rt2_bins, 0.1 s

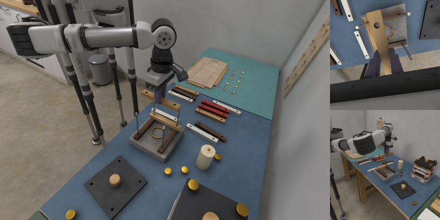R 644 -43 236, 0 0 -100, 31 -95 0, 21. Base. Camera 985 -347 613, -52 51 -69, 66 75 6

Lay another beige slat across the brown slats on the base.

0 131 121 124 128 128 128 230 128 128 128
